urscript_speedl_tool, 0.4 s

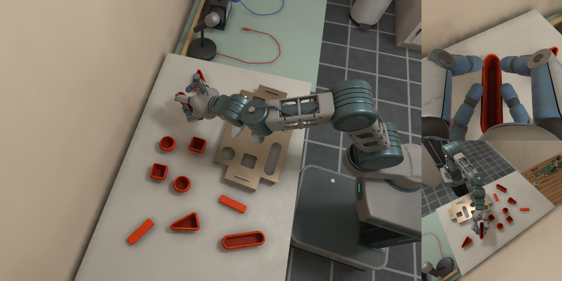R -68 855 559, -57 61 55, 80 56 21, 42, tips 0 -30 157, 29 0 156, 0 31 157, -31 0 157. Base. Camera 961, 1 91 43, 100 -1 0

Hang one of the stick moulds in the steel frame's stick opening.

speedl(in_tool([-0.007, 0.028, -0.127, 0.37, -0.38, -0.43]), a=5)
rq_move(193)
set_thumb([0.000, 0.000, 0.000])
set_index([0.000, 0.000, 0.000])
set_middle([0.000, 0.000, 0.000])
set_ring([0.000, 0.000, 0.000])
set_base([0.000, 0.000, 0.000])
